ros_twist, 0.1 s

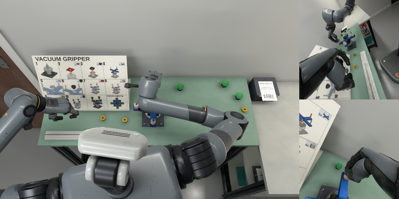R 503 -198 150, 2 1 -100, 86 -51 1, 0, tips 20 41 121, 24 52 123, 6 59 125, -14 43 56. L 422 185 204, -2 0 -100, -9 100 0, 13, tips 17 -26 108, 26 -67 109, 6 -44 75, -13 -41 66. Camera -40 -46 1141, 43 -12 -89, -26 -97 0

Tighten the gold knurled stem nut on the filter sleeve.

right_twist: {linear: {x: -0.001, y: 0.000, z: 0.000}, angular: {x: 0.00, y: 0.00, z: 0.00}}
right_gripper: {position: 0.000}
right_thumb: {thumb_x: 0.003, thumb_y: 0.016, thumb_z: -0.010}
right_index: {index_x: 0.000, index_y: 0.000, index_z: 0.000}
right_middle: {middle_x: 0.000, middle_y: -0.012, middle_z: -0.007}
right_ring: {ring_x: 0.000, ring_y: 0.000, ring_z: 0.000}
left_twist: {linear: {x: -0.003, y: 0.004, z: 0.002}, angular: {x: 0.00, y: 0.00, z: 0.00}}
left_gripper: {position: 0.013}
left_thumb: {thumb_x: 0.000, thumb_y: 0.000, thumb_z: 0.000}
left_index: {index_x: 0.000, index_y: 0.000, index_z: 0.000}
left_middle: {middle_x: 0.000, middle_y: 0.000, middle_z: 0.000}
left_ring: {ring_x: 0.000, ring_y: 0.000, ring_z: 0.000}
